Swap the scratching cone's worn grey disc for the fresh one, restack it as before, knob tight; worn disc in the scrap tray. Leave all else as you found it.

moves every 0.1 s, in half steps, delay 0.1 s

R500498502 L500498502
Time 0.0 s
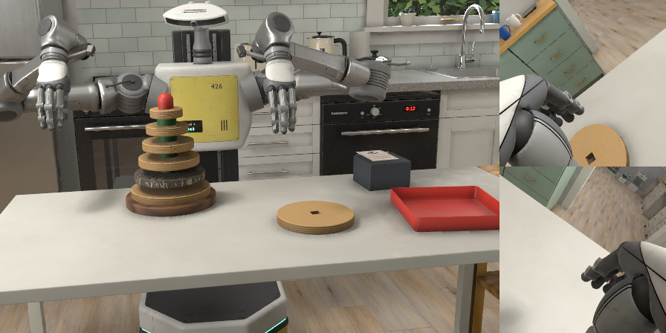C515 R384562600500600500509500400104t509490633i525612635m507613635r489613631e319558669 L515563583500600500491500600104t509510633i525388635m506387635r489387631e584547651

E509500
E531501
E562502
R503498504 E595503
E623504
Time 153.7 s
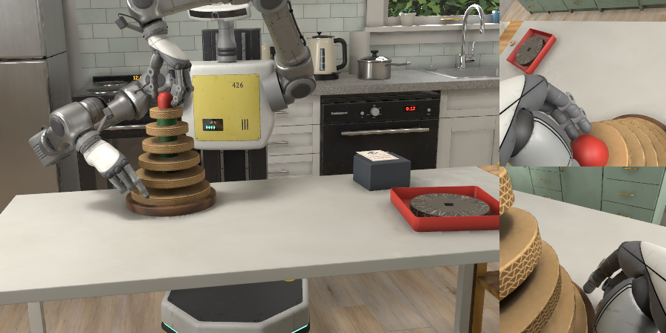C515 R431602585550582528546503411051t511505633i516597635m507547580r489543571e353591666 L449549601480597511411477541046t513480634i525419635m506419635r489457571e512485651

Lt500497500i500501500m500502500
Lt501494500i500504500m500505500
Lt501494500
Lt501494500i500504500m500505500
L503500501498502501500t500500499i500504500m500505500
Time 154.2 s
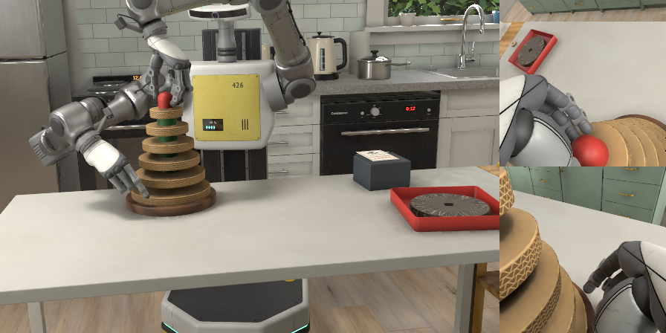C515 R431602585550582528545503411051t511505634i516597635m507547580r489543571e353591666 L449549601481597511411478541037t514476635i525422635m506423635r489457571e512485651

L503500501498504501500i500504500
L503500501500506500500t500497499i500499500m501500500
L501498502500514500500t502484497i500504499m500504498r500500499
L501498502500526500500t503472493i499510498m500510496r500500497
L502500499501548502500t504465488i498515496m499516494e527500493
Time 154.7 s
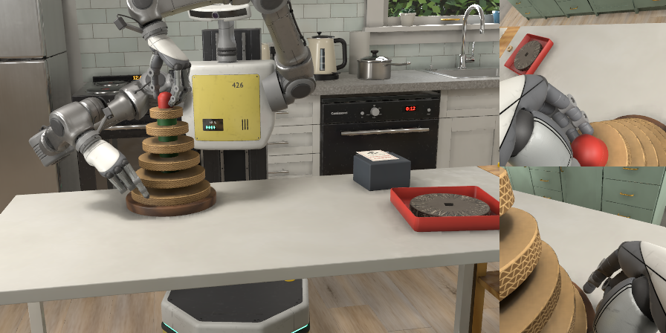C515 R431602585550582528545503411051t511505634i516597635m507547580r489543571e353591666 L448549601482598512415478548032t515473634i526426635m507425635r489457571e514484651

Rt500499500 L501500497501570502500t503468489r500500497
L499500498501592502500t503470490i498513496r500500497
L497500499501608502500t502473492i499511497m500514495r500500497
L497500499501616502500t502476493i499510498m500512496r500500497e574522463
L496498501501616502500t502478494i499508498m500510497r500499497
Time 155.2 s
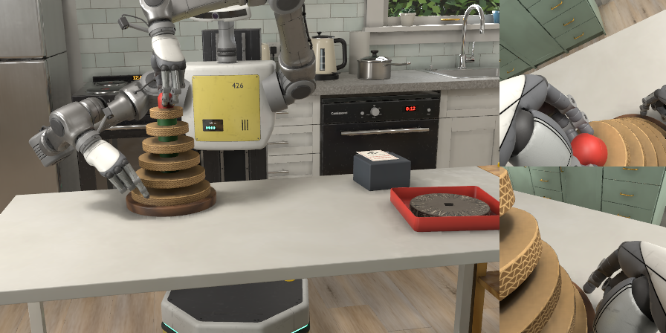C515 R431602585550582528545503411051t511505634i516597635m507547580r489543571e353591666 L448549601496597522474477594030t515473634i525427635m506426635r489457565e530486645

L495498504501616502500t501481495i499506498m500509497r500499497
L497500503501616502500t501486497i500505499m501507498r500499497e557552457
L498500505501614502500t501486497r500499498
L498498507501614502500t501484496m500508497
L498498507503614501500t501484496i499505499m500508497r500498499
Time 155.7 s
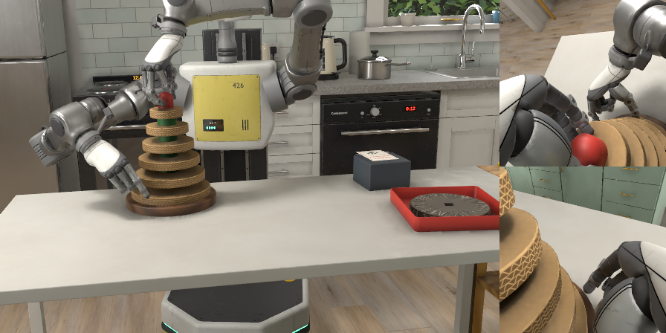C515 R431602585550582528546503411052t511504634i516597635m507547580r489543571e353591666 L448549601518597514570477568031t515473634i526426635m507426635r489455561e544500634

L498500507503614501500t501484496e494566460
Rt500501500 L501498508503614501500t501484496
L501498508503616501500t501484496
L503500508502616499500t501483496e445552477
Rt500502500 L503498509500616500500t501483496e433538485
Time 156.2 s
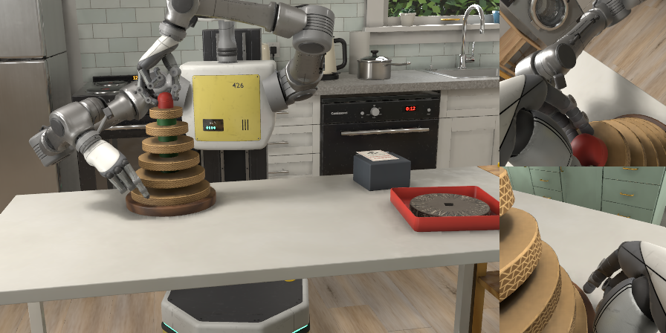C515 R431602585550582528545503411053t511503634i516597635m507547580r489543571e353591666 L448549602521598492593478471031t515473634i526426635m506426635r489453560e538515625

L505498509499616498500t501483496i499506499e425532492
L506498506501608497500t501483496e423526499
L504498505501568497500t501483496e446514502
Rt500503501 L502498506501524497500t501483496
Lt501483496i499505498
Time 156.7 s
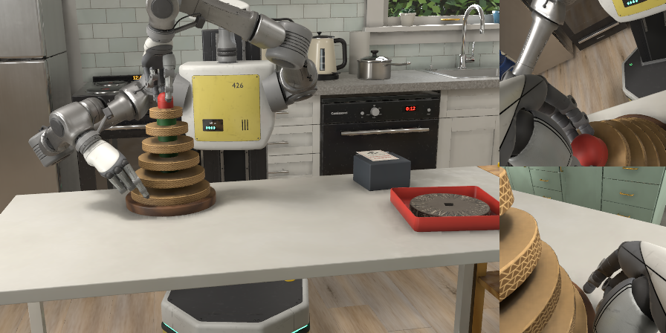C515 R431602585550582528545503411052t511504633i516597635m507547580r489543571e353591666 L448549602507598479541478412031t515473634i525427635m507426635r489453560e525521624

Lt500484496
Lt500488497i500504499m500506498
Lt500496499i500501500m500502499
L501498504499498498500t500501500i500500501m500499500
Rt500504500 L501498504499490498500i500499500
L501498502500478500500m500499500
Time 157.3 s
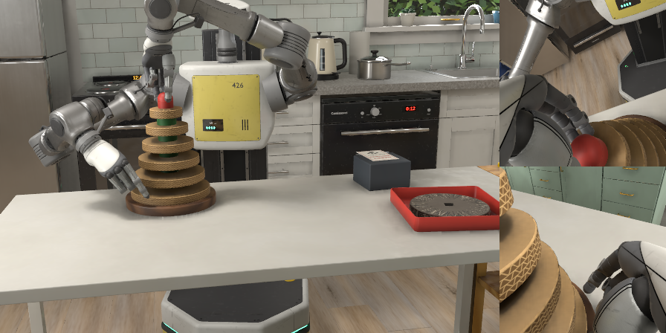C515 R431602585550582528545503411052t511504634i516597635m507547580r489543571e353591666 L448549602508597479542478412034t514476634i526426636m506425635r489453560e525520624

L501498502500454500500t500499500i500498500m500499500
L500500500500430500500t500502500i500497500m500497500e542486500
L499500498500406500500t499505499i500493500m500494500r500501503
L499498498500390500500t499505499r500501505
L499498498500384500500t500503500r500501506e557458518
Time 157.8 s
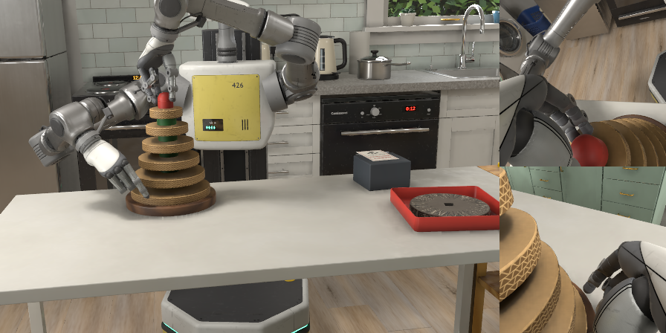C515 R431602585550582528545503411052t511504634i516597635m507547580r489543571e353591666 L448549602520597488585477452043t514479634i526421635m507420635r489454562e537515625

L501498496499384503500t500500501r500501506
L501498496499384503500t500499500r500501505e533440533
L502498495498384501500r500502504
L503498497498384501500
L505498496498382501500e480438541
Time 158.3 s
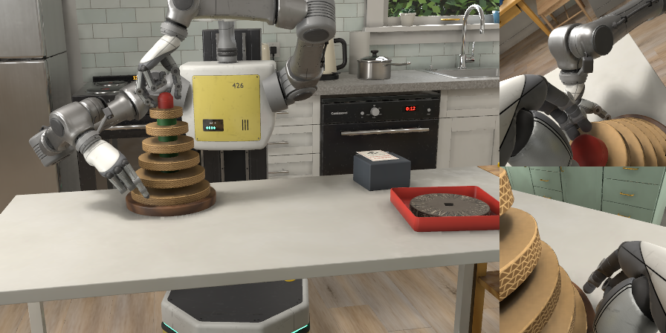C515 R431602585550582528546503411051t511505634i516597635m507547580r489543571e353591666 L448549602520597512582476551046t514480634i526418635m506418635r489456570e544500634

L507498495498382501500
L505498496497384499500e448446544
L508498497497384499500
L508498499497382499500
L509498501499382498500e420474537
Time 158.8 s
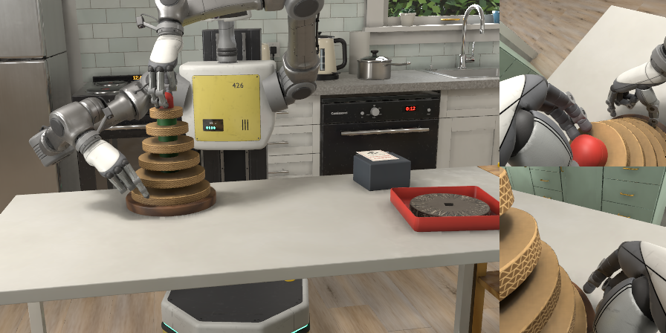C515 R431602585550582528546503411051t511505634i516597635m507547580r489543571e353591666 L448549601499597523493477597046t514480634i526418635m506418635r489457571e531486645

Rt500502501 L509498501499384498500e413482535
L508496504499382496500e413494531
L508498504499390496500
Rt500501500 L506498504499432498500
L503498503499476498500
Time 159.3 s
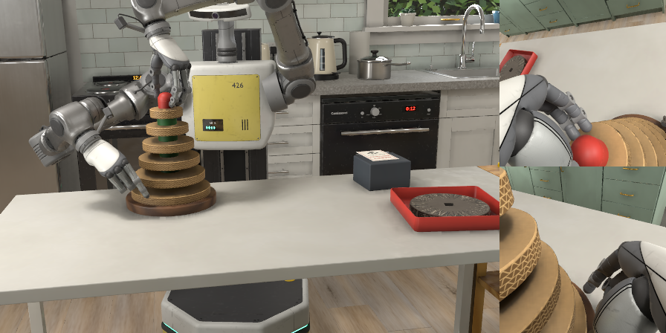C515 R431602585550582528546503411050t511506634i516597635m507547580r489543571e353591665 L449549601480597512414477545046t514480634i526418635m506418635r489457571e513484651

hold
Rt500501500
Rt500501500 Lt500499500i500501500m500501500
Lt501496500i500505500m500505500
Lt501492500i500508500
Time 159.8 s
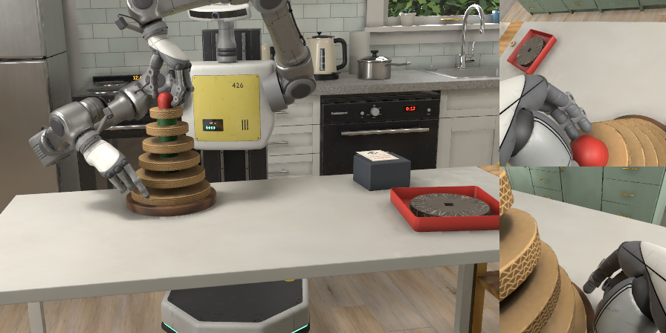C515 R431602585550582528546503411051t511505634i516597635m507547580r489543571e353591666 L449549601480597511412478541045t514480634i526419635m506419635r489457571e513484652

Rt500500499 Lt501496500i500505500m500505500
Lt500502500i500504500m500505500
L503500501500502500500t500498500i500501500m500501500
Rt500500501 L503500501500506500500t501485497i499506499m500505498r500500498
L500500500500514500500t503471492i498512496m500511495r500500497
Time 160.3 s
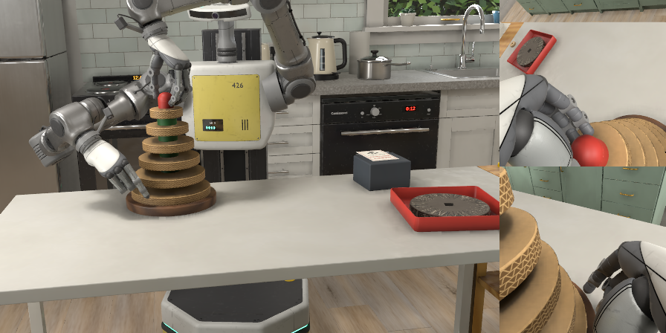C515 R431602585550582528545503411051t511505633i516597635m507547580r489543571e353591666 L449549601480597511412478542035t514477634i526426635m506425635r489457571e513484651

L502498499500526500500t503469490i498514496m500513495r500500497
L501498497500548500500t503467489i498517495m500515494r500500497e526498491
L501498497501572502500t503468489r500500497
Rt500499500 L499498498501592502500t503469490i498515496m500515495r500500497
L497498499501608502500t502472491i498514496m499513495r500499497e570514471
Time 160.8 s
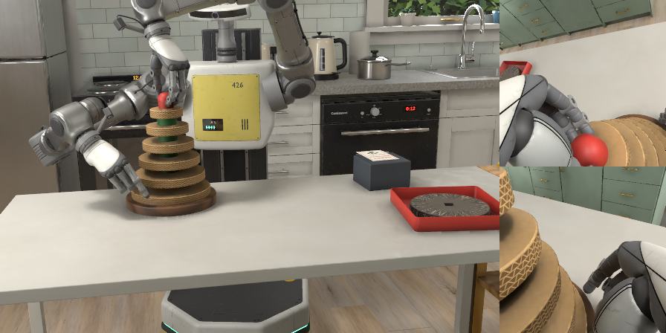C515 R431602585550582528545503411051t511505634i516597635m507547580r489543571e353591666 L449549601487597519439478576031t515473634i525428635m507426634r489457566e523484648

L496498499501614502500t502475493i499512497m499512496r500499497
Rt500499500 L494498502501614502500t501478494i499510498m500510497r500499497
L495498504501616502500t501480495i499509498m500509497e566542458
L496498506501616502500t501482496m500508498r500499498
L496498506501614502500t500483496i499508498m500507498
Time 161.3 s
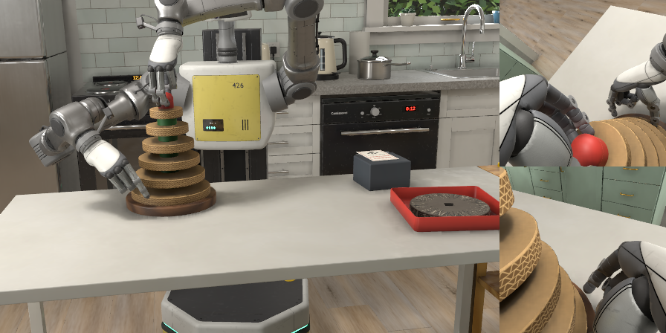C515 R431602585550582528546503411052t511504634i516597635m507547580r489543571e353591666 L448549601511597520536477591031t515474634i526427635m506426635r489455562e540493639

L498500507503614501500t500484496i499507498r500498499e531564455
L500498506503614501500t500485496m500506498
L501498508503614501500t500486497
L503498508503614501500t500485496e478564463
Rt500501500 L503498508502614499500t500484496e460556472
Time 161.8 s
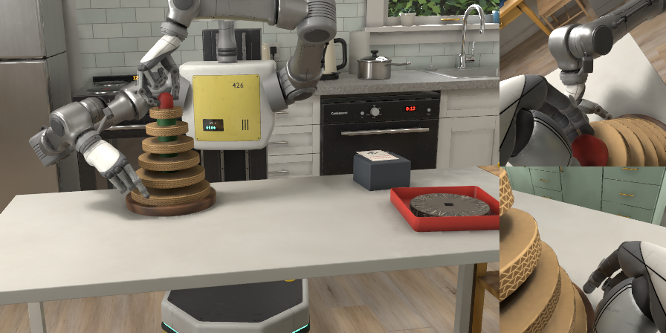C515 R431602585550582528545503411052t511504634i516597635m507547580r489543571e353591666 L448549602522597501597478512031t515474634i526427635m506426635r489453560e543510628

L505498507500616500500t500483496i499508498m500507497e445552477
L505498507500616500500t500482496m500508497e435546483
L506498506502614499500t500482495i499509498e425534491
L506498506501606497500t500482495e423524499
Rt500502500 L504498505499568498500t500482495
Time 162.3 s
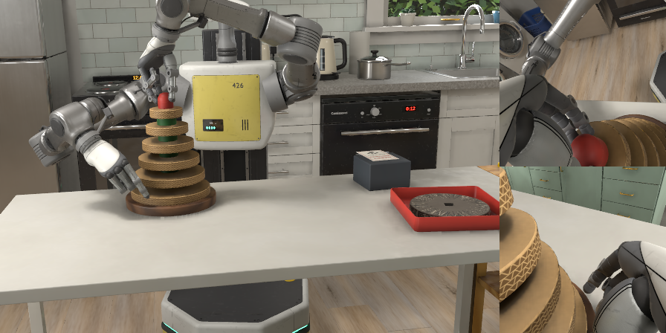C515 R431602585550582528545503411052t511504634i516597635m507547580r489543571e353591666 L448549602511598482558479422031t515474634i526427635m506426635r489453560e528520624

L504498505499526498500t500482496
Lt500482496
L503498503t500482496i499508498
Rt500503501 Lt500486497i499506499m500505499
Lt500495499i500502499m500502499
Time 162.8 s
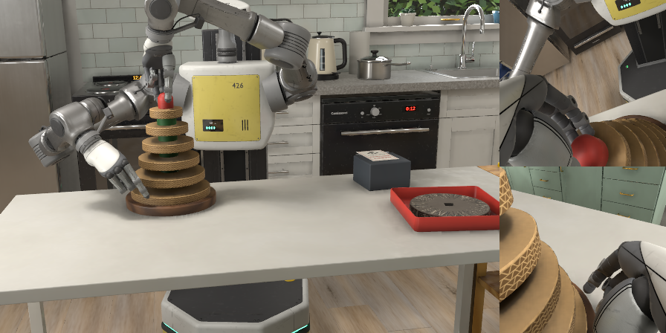C515 R431602585550582528545503411052t511504633i516597635m507547580r489543571e353591666 L448549602507598480541479411031t514474634i526428635m506427635r489453560e525521624

L503498503499496498500t500501500i500499500m500499500
L503498501499490498500
L503498501499478498500i500499500m500499500
Rt500503500 L500498500499454498500t500500499i500499500m500499500
L498500501500430500500t500502500i500497500m500497500e542486500
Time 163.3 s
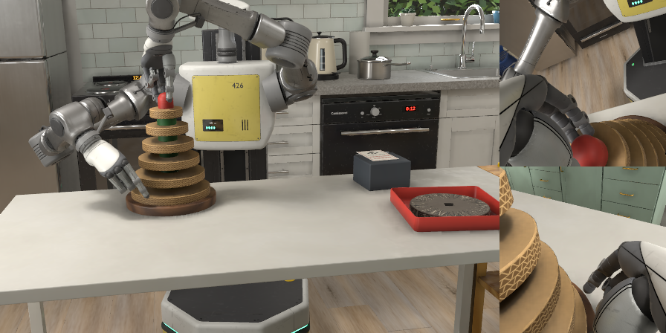C515 R431602585550582528545503411052t511504634i516597635m507547580r489543571e353591666 L448549602513597481556478420035t514477634i526426635m506425635r489453560e528520624

L499498498498406501500t499506500i500493500m500494500r500501503
L499498498498390501500t499505500r500501505
L499498496499384503500t500502500r500501506e557456518
L499498496499384503500m501499500r500501506
L501498497499384503500r500501505
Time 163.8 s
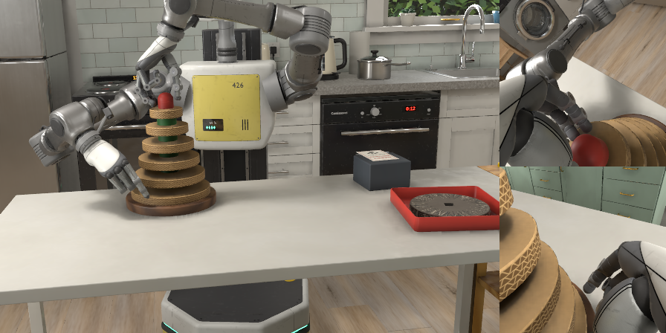C515 R431602585550582528546503411051t511505634i516597635m507547580r489543571e353591666 L448549602523597500597477502046t513481634i526419635m506419635r489455567e542509628

L503498497499384503500t500499500r500502504e515436537
L504498494500384500500
L505498496500384500500e477436544
L505500496498384501500
L506498498497382499500
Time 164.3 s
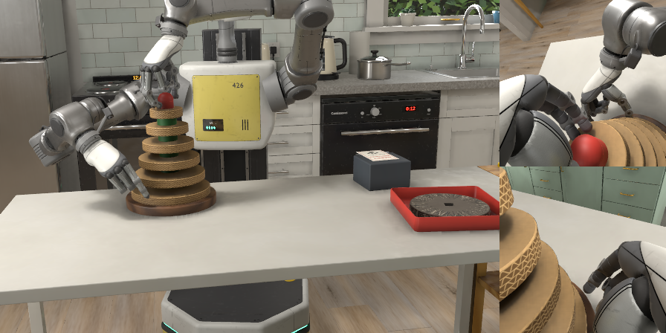C515 R431602585550582528546503411051t511505634i516597635m507547580r489543571e353591666 L448549601511597521544476587045t514480634i526419635m507419635r489457571e540493639

L508498497497382499500e434454542
L508498499497384499500e425460541
L509498501499384498500e418474538
L509498501499384496500e414486533
Rt500501501 L508498504499382496500e412498527
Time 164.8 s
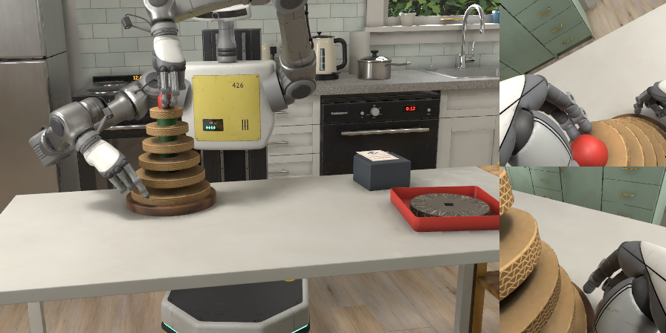C515 R431602585550582528546503411051t511505634i516597635m507547580r489543571e353591666 L449549601487597520444476579045t514480634i526419635m507419635r489457571e522484649

L506498504499390496500
L506498504499432498500
Rt500501500 L505498502499476498500
hold
Rt500500499
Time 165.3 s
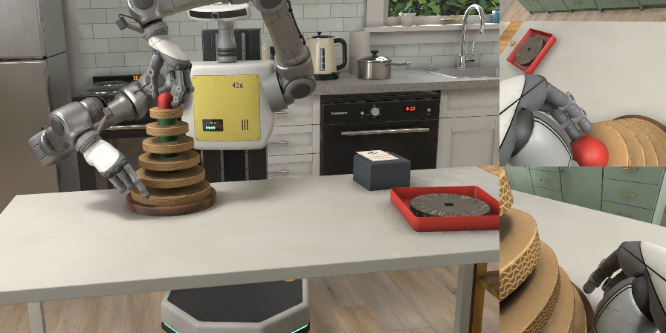C515 R431602585550582528546503411051t511505634i516597635m507547580r489543571e353591665 L449549601480597510412477541045t514480634i526419635m507419635r489457571e513484652

Lt500499500i500501500m500502500
Lt501495500i500505500m500505500
L501500502
Lt501496500i500505500m500505500
Lt500501500i500505500m500505500
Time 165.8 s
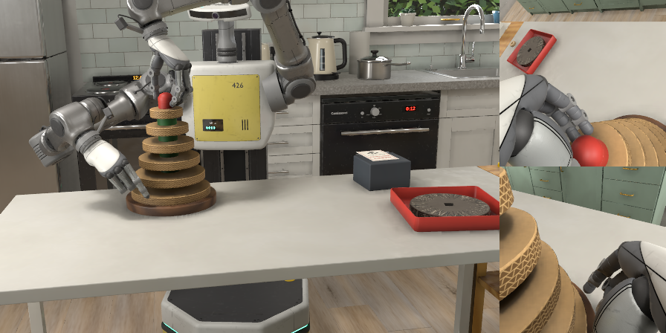C515 R431602585550582528545503411051t511505633i516597635m507547580r489543571e353591666 L449549601480597511412478541037t514477634i526424635m507424635r489457571e512484652

Rt500500501 L503498501500502500500t500498500i499501500m500501500
L503498501500506500500t501484497i499506499m499506498r500500498
L503498501500514500500t502478495i499507498m499508497r500500497
L502498499500526500500t501483496i499506498r500500497
L501498497500548500500t501483496i499507498m500508497r500500497e526498491
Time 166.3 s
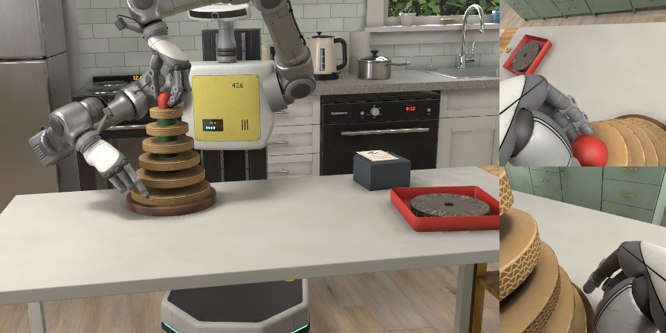C515 R431602585550582528545503411051t511505634i516597635m507547580r489543571e353591666 L449549601482597513417478550032t515474634i525427635m506426635r489457568e514484651

L501500497501572502500t501481495i499508498m500509496r500500497
L499500498501592502500t501480494m500510496r500500497
L497498499501608502500t501478493i499509497r500499497e568514472
L496498499501614502500t501475493i499510497m500511496r500499497
L496498501499614503500t501474492i499511497m500512496r500499497
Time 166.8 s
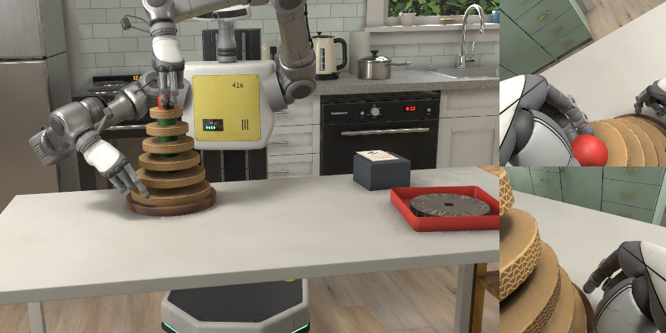C515 R431602585550582528545503411051t511505634i516597635m507547580r489543571e353591665 L448549601499597523484477596031t515474634i525427634m506426635r489456563e530486645

L497498503501616502500t502472491i498513497m500515495e568540457
Rt500500499 L497498503501616502500t501472491m500514495r500499498
L498498505501614504500t501474492
L498498507503614503500t501475493i499511497m500513496r499498499e531564455
L498498507503614501500t501477493m500512496
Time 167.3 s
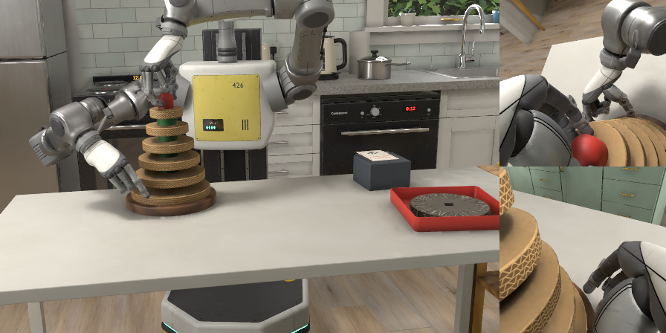C515 R431602585550582528545503411052t511504633i516597635m507547580r489543571e353591666 L448549601519597512577478560031t515474634i525427635m506426635r489454560e544499634

L501498508502614499500t500478494i499510497m500511496
Rt500500501 L501498508502616499500t500479495i499509498
L503498508502616499500t500481495i499508498m500510497e459560468
L505498507502614499500t500481495m500509497e445548477
Rt500501500 L505498507502614499500t499482495e433542483
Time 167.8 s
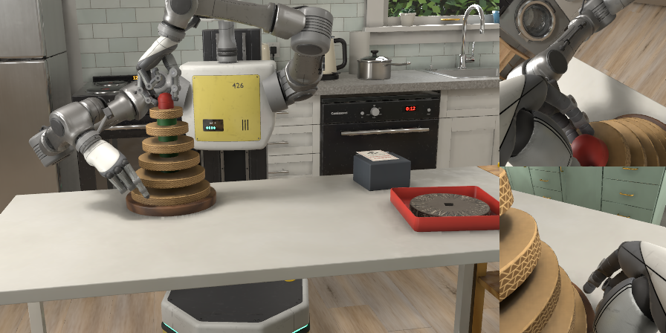C515 R431602585550582528545503411052t511504634i516597635m507547580r489543571e353591666 L448549602520597489590478462031t515474634i526427635m506426635r488453560e538515625

L506498506502616499500t499483496i499508498e425536491
L506498506501608497500t499483496e421526498
L504498505501568497500t499483496e446514502
L503498503499524498500t499483496
Lt499483495i499507498m501508497
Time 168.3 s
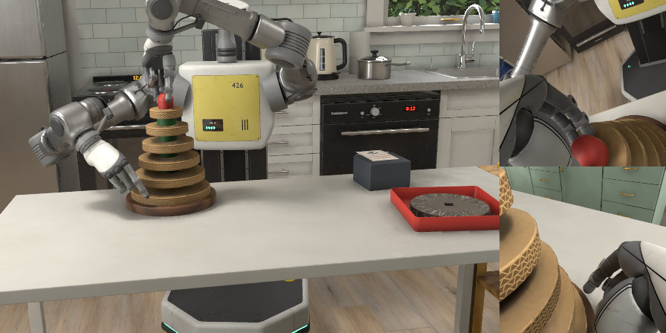C515 R431602585550582528545503411052t511504634i516597635m507547580r489543571e353591666 L448549602507598480541479411031t514474634i526427635m506427635r488453560e526520624

Lt499483495
L503498503499500498500t499487497i499505499m500506498
Rt500502501 L503498503t500496500i500502500m500502500
L503498501499498498500t500500501i500499500m499500500
L501498502499490498500t500501500m500499500
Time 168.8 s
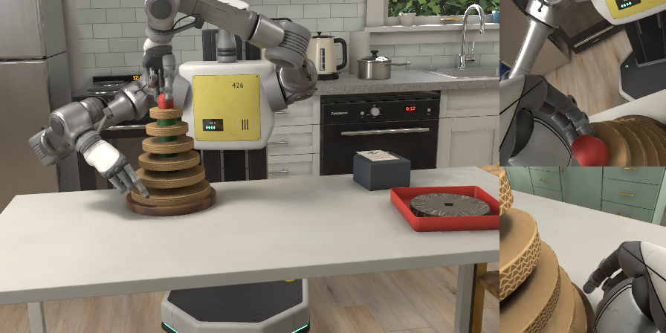C515 R431602585550582528545503411052t511504634i516597635m507547580r489543571e353591666 L449549602508598480542478412033t514476634i526427635m506426636r488453560e525520624

L501500502500478500500i500499500
L500500500500454500500t500500499i500499500m500499500
Rt500501500 L500498500500430500500t500502500i500497500m500497500e540486501
L500498500500408500500t499505500i500494500m500493500r500501503
L499498498498392501500t499504500i500494500r501503506e561466510
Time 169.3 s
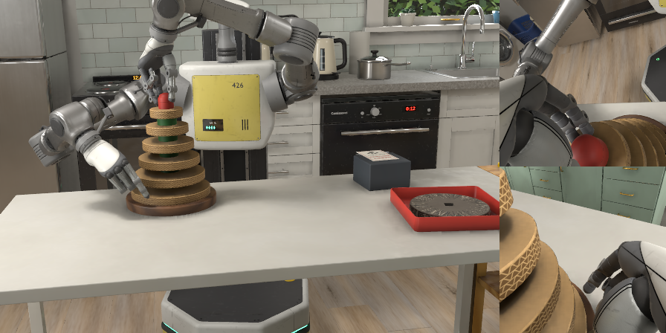C515 R431602585550582528545503411052t511504634i516597635m507547580r489543571e353591666 L448550602519597486579477444040t514479634i526423635m506422635r488454561e534517624

L499498496499386503500t500502500r501503507
L499496496499384503500i500498500r500502507e545446526
Rt500501500 L501498496499382503500t500499500
L501498497499384503500r500500503
L503498497499384503500e496434542
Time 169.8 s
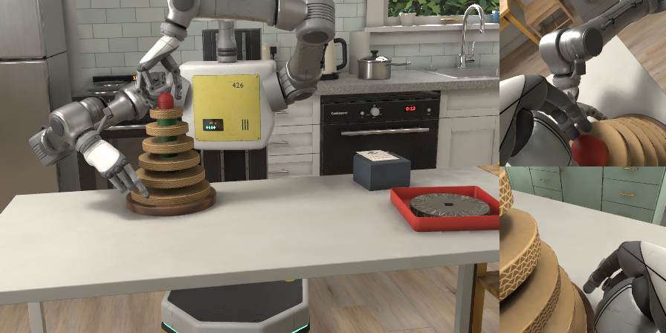C515 R431602585550582528546503411051t511505634i516597635m507547580r489543571e353591666 L448550602521597510587477543046t514480634i526419635m506418635r489457570e544502632

L505498496498384501500
Rt500501500 L505498496498384501500
L506498498499384498500e446448545
L508498497499382498500
L506498500497382499500e425462541
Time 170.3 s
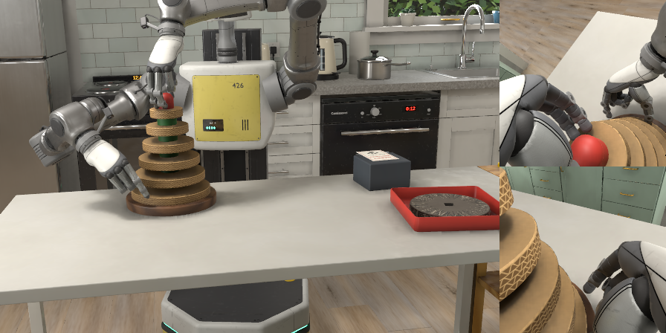C515 R431602585550582528546503411052t511504634i516597635m507547580r489543571e353591666 L448550601502597524503476597046t514480634i526419635m506418635r489457571e534487644

Rt500501500 L507498502497384499500
L508498504499384498500e414486533
L508498504499384498500
L506496504499392496500
L506498504501432496500
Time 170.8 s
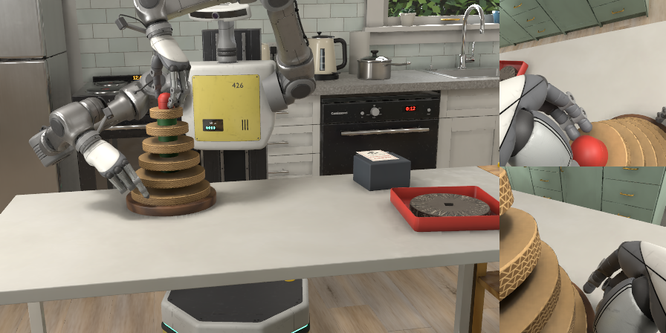C515 R431602585550582528545503411051t511504634i516597635m507547580r489543571e353591666 L449549601480597513417477550046t514480634i526419635m506418635r489457571e515483652

L503500503501474497500
hold
hold
Lt500498500i500501500m500502500
Lt501495500i500505500m500505500
Lt501492500i500508500m500505500
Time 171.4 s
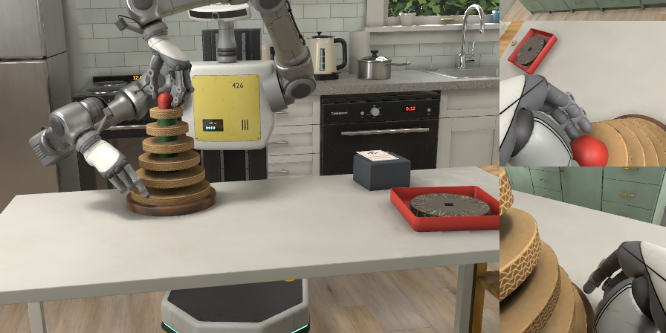C515 R431602585550582528545503411052t511504634i516597635m507547580r489543571e353591666 L449550601480597511411477541044t514479634i526419635m506419635r489457571e512484652

L503498501500502500500t501496500i500504500m500505500
L503498501500504500500t500501500i500504500m500505500
L503500501500506500500t500499500i499500500m500501500
L503500501498514501500t501484497i499506499m500506498r500500499
L500498500498526501500t503472492i498511497m500510496r500500497e510496499
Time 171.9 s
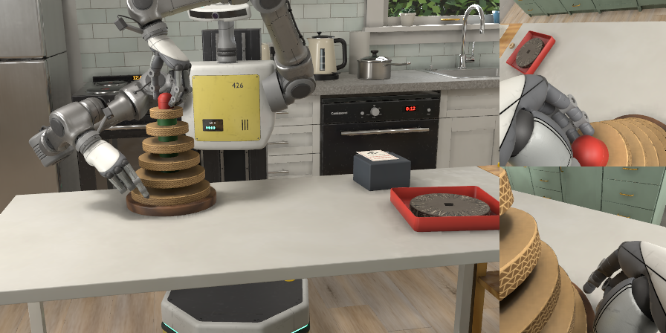C515 R431602585550582528545503411051t511504634i516597635m507547580r489543571e353591666 L449550601481597512413478544035t514477634i526426635m506425636r489457571e513484652

L500498500500548500500t502476493m500509496
L499498498501570502500t502475493i499512497m500511496r500500497
L499498498501586502500t502475493r500500497e556504478
L499498498501594502500t502472491i499514496m500513495r500500497
L497498499501598502500t503470490i498514496r500500497
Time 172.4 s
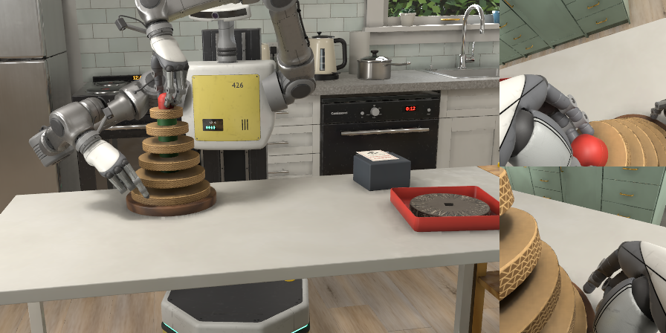C515 R431602585550582528545503411051t511504634i516597635m507547580r489543571e353591666 L448550601491597520452478585032t515474634i526427635m506425635r489457566e525484648

L498498501501600502500t503470490r500499497e564526465
L496498501501600502500t502471490r500499497
L497498503501600502500t502472491i498513496
L497498503503598503500t502473492m500512496r500499498e547546460
Rt500502501 L498498505503598501500t502474492i498512497
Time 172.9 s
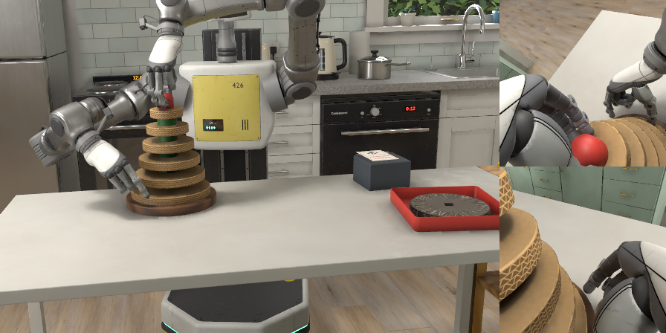C515 R431602585550582528545503411052t511504634i516597635m507547580r489543571e353591666 L448550601511597519539478589031t515473634i526426635m506425635r489456562e540492639

L498498505503600501500t502475492m500511496r500499499
L498498507503600501500t502476492r500498499e516560461
L500498506503600501500t501476493i499511497m500510496
L500498506503602501500t501476493
L500498506502598499500t501475493i499512497m500511496e474556469
